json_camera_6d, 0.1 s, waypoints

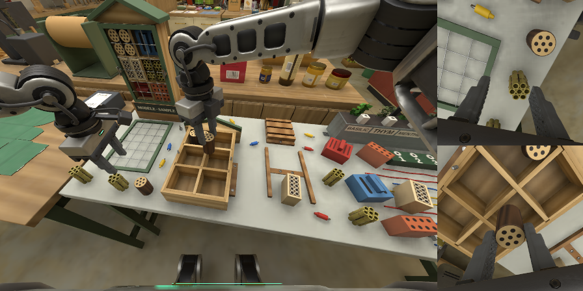R -31 -27 410, 10 72 69, 64 -58 51, 35. L -282 41 402, 1 66 75, 0 75 -66, 50. Base. Head 0 49. Camera 444, 0 -66 -75
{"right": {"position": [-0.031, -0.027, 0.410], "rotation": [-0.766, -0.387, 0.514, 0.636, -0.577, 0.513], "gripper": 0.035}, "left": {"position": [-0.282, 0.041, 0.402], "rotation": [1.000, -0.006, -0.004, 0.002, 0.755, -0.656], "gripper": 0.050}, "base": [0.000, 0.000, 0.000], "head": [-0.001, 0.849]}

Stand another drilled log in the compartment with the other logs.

{"right": {"position": [-0.078, -0.069, 0.442], "rotation": [-0.746, -0.412, 0.524, 0.660, -0.564, 0.496], "gripper": 0.027}, "left": {"position": [-0.308, 0.063, 0.394], "rotation": [1.000, 0.006, -0.004, -0.007, 0.749, -0.663], "gripper": 0.050}, "base": [0.000, 0.000, 0.000], "head": [-0.001, 0.847]}
